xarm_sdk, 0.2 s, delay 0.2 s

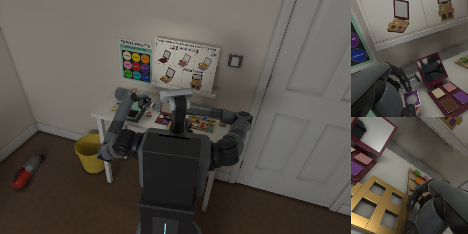R 508 -8 5, 9 -2 -100, 92 -39 9, 10, tips 17 27 107, 25 64 109, 6 44 72, -13 40 64. L 602 249 82, 4 -44 -90, -96 24 -16, 13, tips 17 -25 108, 26 -65 109, 6 -44 69, -13 -41 60. Base. Camera -677 -51 1021, 79 7 -61, 13 -99 6
right.set_servo_cartesian([507.9, -8.3, 5.0, 174.9, -0.7, 67.0])
right.set_gripper_position(89)
right.move_thumb(17.3, 27.2, 107.5)
right.move_index(25.5, 63.5, 108.8)
right.move_middle(5.6, 44.0, 71.5)
right.move_ring(-13.2, 40.4, 63.6)
left.set_servo_cartesian([602.0, 249.4, 82.4, -169.9, -24.3, -108.5])
left.set_gripper_position(113)
left.move_thumb(17.1, -25.5, 108.2)
left.move_index(25.6, -65.4, 108.9)
left.move_middle(5.6, -44.0, 68.6)
left.move_ring(-13.3, -41.1, 60.4)
base.move(0.0, 0.0, 0.0)

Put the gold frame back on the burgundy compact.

right.set_servo_cartesian([508.1, -8.2, 7.1, 174.9, -0.7, 67.0])
right.set_gripper_position(0)
right.move_thumb(18.3, 34.2, 104.7)
right.move_index(25.4, 56.3, 106.0)
right.move_middle(5.6, 44.0, 69.5)
right.move_ring(-13.2, 41.3, 61.7)
left.set_servo_cartesian([602.1, 249.5, 82.3, -169.9, -24.3, -108.5])
left.set_gripper_position(79)
left.move_thumb(17.5, -28.4, 107.1)
left.move_index(25.7, -62.2, 107.7)
left.move_middle(5.6, -44.0, 68.7)
left.move_ring(-13.4, -41.0, 60.5)
